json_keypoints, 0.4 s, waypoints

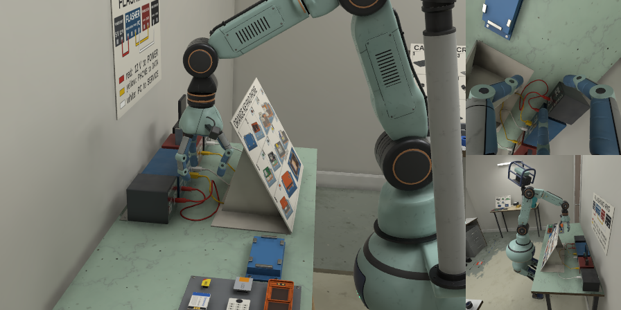R 408 34 960, 1 -1 -100, 100 -2 1, 74, tips 0 -45 147, 39 22 147, -39 22 146. Base. Camera 179 1260 1472, 12 -93 -36, -99 -14 2
{"arm": {"points": [407.3, 35.2, 1079.6, 361.4, 35.2, 959.1, 455.4, 33.4, 960.0], "thumb": [0.0, -45.2, 147.1], "index": [39.0, 22.3, 146.8], "middle": [-39.0, 22.3, 146.4]}, "base": [0.0, 0.0, 0.000]}

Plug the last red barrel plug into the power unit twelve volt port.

{"arm": {"points": [406.4, 40.5, 1081.6, 360.5, 41.4, 961.1, 454.6, 39.1, 962.0], "index": [39.3, 22.7, 147.3], "middle": [-39.3, 22.1, 146.7]}, "base": [-0.1, 0.2, 0.000]}
